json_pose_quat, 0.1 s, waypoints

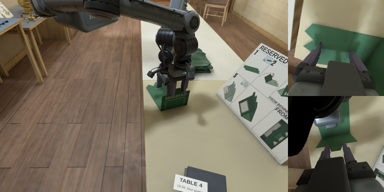R 552 -71 105, 0 -1 -100, 60 80 -1, 43. L 451 5 14, -2 2 -100, 80 -60 -3, 93. Base. Camera 760 -682 580, -41 66 -63, 84 54 2
{"right": {"position": [0.552, -0.071, 0.105], "rotation": [0.001, 0.317, 0.948, -0.003], "gripper": 0.043}, "left": {"position": [0.451, 0.005, 0.014], "rotation": [0.012, -0.895, -0.447, 0.005], "gripper": 0.093}, "base": [0.000, 0.000, 0.000]}

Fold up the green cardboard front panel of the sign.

{"right": {"position": [0.551, -0.071, 0.105], "rotation": [0.002, 0.315, 0.949, -0.001], "gripper": 0.039}, "left": {"position": [0.450, 0.006, 0.010], "gripper": 0.094}}
